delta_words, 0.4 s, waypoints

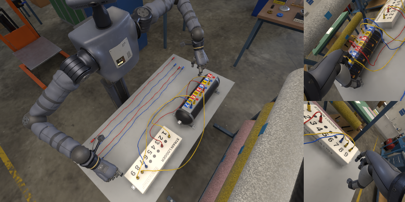R -259 839 102, -3 100 -1, 88 2 -48, 44, tips 15 7 120, 15 87 121, 6 44 74, -10 40 66, -21 39 59. L 231 765 693, -7 100 2, -36 -4 93, 44, tips 15 -7 120, 15 -87 121, 7 -44 74, -10 -41 66, -21 -39 60. Base. Camera 978, -6 85 52, 100 8 0

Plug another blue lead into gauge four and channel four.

R left 70 down 27 away 32 tipnear 11 cw 6 tipleft 6 close 1t500500500i500500500m500500500r500500500l500500500 L right 4 down 64 away 129 tipaway 7 ccw 13 tipright 11 close 1t500500500i500500500m500500500r500500500l500500500 B500500500
